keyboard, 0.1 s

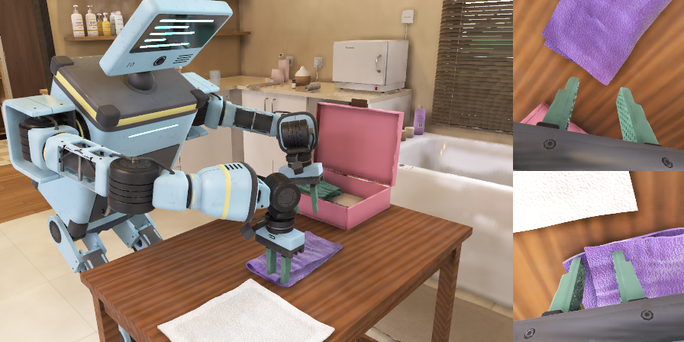R 37 546 887, -4 100 3, -69 -5 72, 31. L 123 470 1097, 12 99 -12, -92 16 35, 43. Base. Camera 1287, -1 31 95, 100 3 0

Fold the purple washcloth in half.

R> a1 w1 x5
